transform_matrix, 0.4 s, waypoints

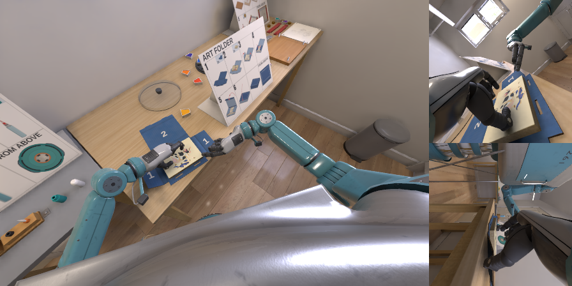R 409 -80 28, 41 69 -60, -65 68 34, 51, tips 15 1 124, 15 91 125, 6 44 74. L 406 52 34, 27 -41 -87, -47 74 -49, 33, tips 15 -15 111, 15 -82 114, 6 -44 75. Base. Camera 139 -19 527, 49 -14 -86, -27 -96 0
right matrix: -0.644 -0.645 0.411 0.409 -0.248 0.684 0.686 -0.080 -0.724 0.340 -0.601 0.028; gripper: 0.051; thumb: 0.015 0.001 0.124; index: 0.015 0.091 0.125; middle: 0.006 0.044 0.074
left matrix: -0.840 -0.468 0.275 0.406 -0.543 0.735 -0.406 0.052 -0.012 -0.490 -0.871 0.034; gripper: 0.033; thumb: 0.015 -0.015 0.111; index: 0.015 -0.082 0.114; middle: 0.006 -0.044 0.075
base: 0.000 0.000 0.000

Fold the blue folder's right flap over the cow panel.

right matrix: -0.647 -0.644 0.408 0.403 -0.248 0.684 0.686 -0.060 -0.721 0.343 -0.603 0.054; thumb: 0.016 0.001 0.124; index: 0.015 0.092 0.125
left matrix: -0.844 -0.467 0.264 0.407 -0.536 0.730 -0.424 0.051 0.005 -0.500 -0.866 0.023; gripper: 0.042; thumb: 0.016 -0.006 0.115; index: 0.015 -0.083 0.114; middle: 0.006 -0.044 0.074
